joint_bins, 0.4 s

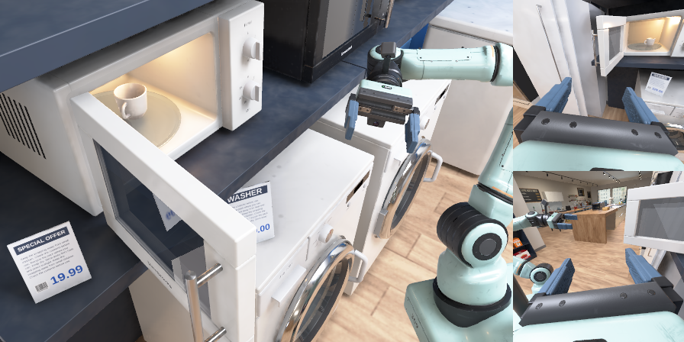R joints -2 -35 -23 115 56 89 77, 177 -203 1249, 36 93 -9, 93 -35 10, 94. L joints -1 -61 -9 132 43 40 94, 187 226 1248, 89 -43 -13, -45 -85 -27, 94. Torso joints 280. Camera 480 364 1692, -12 -75 -65, -99 15 1

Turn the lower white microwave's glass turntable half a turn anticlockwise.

136 124 126 139 124 132 127 255 147 123 125 135 136 145 120 255 158
